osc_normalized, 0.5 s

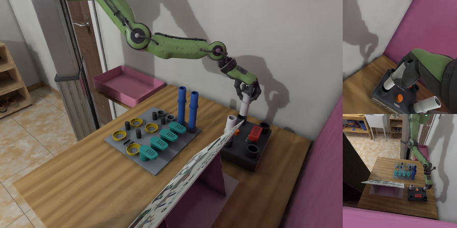R 627 -513 192, 19 -13 -97, 73 -64 22, 24, tips 15 26 124, 24 64 126, 6 65 125, -10 43 56. Base. Camera 170 -1147 662, 18 77 -61, 97 -22 0

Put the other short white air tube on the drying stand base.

[-0.001, -0.001, -0.009, 0.010, 0.005, 0.011, 0.81, -0.005, -0.048, 0.025, 0.006, 0.025, 0.012, 0.002, 0.023, 0.012, 0.000, 0.000, -0.006, 0.000, 0.000, 0.000]
